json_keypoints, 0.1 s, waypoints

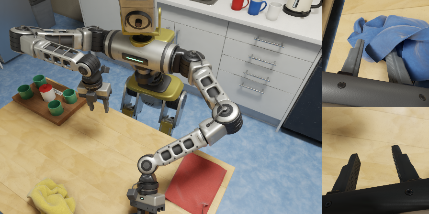R 313 -60 981, 0 0 -100, -25 97 0, 50. L 621 289 868, 73 29 -62, -10 -85 -52, 35. Base. Camera 832 422 1691, -64 -27 -72, -40 92 1
{"right": {"points": [313.5, -60.4, 1101.4, 322.4, -94.3, 981.5, 304.6, -26.7, 981.4]}, "left": {"points": [533.5, 253.8, 942.6, 618.3, 265.6, 854.1, 624.0, 312.0, 882.8]}, "base": [0.0, 0.0, 0.000]}

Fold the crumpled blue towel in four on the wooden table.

{"right": {"points": [313.6, -60.5, 1101.4, 322.4, -94.3, 981.4, 304.7, -26.8, 981.4]}, "left": {"points": [532.8, 253.5, 942.8, 617.6, 265.3, 854.4, 623.3, 311.8, 883.0]}, "base": [0.2, 0.0, 0.000]}
